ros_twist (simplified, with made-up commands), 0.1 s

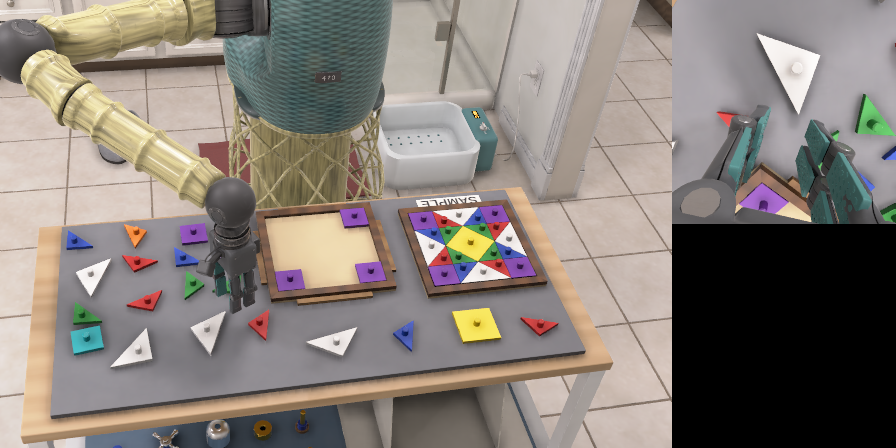R 716 -266 920, -1 1 -100, -90 -44 0, 40. Base. Camera 1800 -342 2124, -71 17 -68, 18 98 6

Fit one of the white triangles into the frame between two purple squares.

twist: {linear: {x: 0.090, y: -0.166, z: -0.019}, angular: {x: 0.02, y: -0.07, z: -0.23}}
gripper: {position: 0.040}
cmd_vel: {linear: {x: 0.000, y: 0.000}, angular: {z: 0.00}}
